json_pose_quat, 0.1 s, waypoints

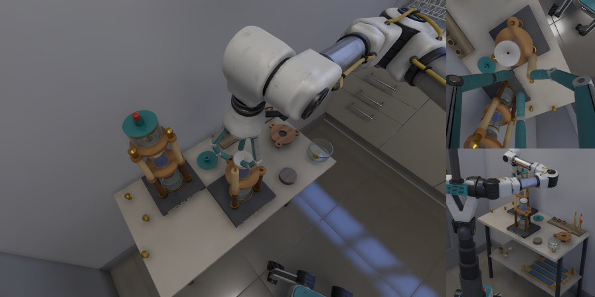R 498 -244 362, 11 -6 -99, 1 100 -6, 36, tips 0 -25 199, 21 12 200, -21 12 200. Base. Camera 395 33 835, 26 -50 -83, -92 -40 -4
{"arm": {"position": [0.498, -0.244, 0.362], "rotation": [0.054, 0.002, 0.998, -0.028], "gripper": 0.036, "thumb": [0.000, -0.025, 0.199], "index": [0.021, 0.012, 0.200], "middle": [-0.021, 0.012, 0.200]}, "base": [0.000, 0.000, 0.000]}

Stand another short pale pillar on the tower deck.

{"arm": {"position": [0.511, -0.309, 0.346], "rotation": [0.049, 0.002, 0.998, -0.026], "gripper": 0.035, "middle": [-0.021, 0.012, 0.199]}}
